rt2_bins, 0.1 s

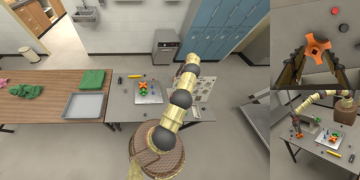R 550 -642 899, 0 0 -100, -46 -89 0, 52. Base. Camera 44 156 1741, 51 -20 -84, -37 -93 0

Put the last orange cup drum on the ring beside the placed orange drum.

0 127 128 122 128 128 128 155 128 128 128
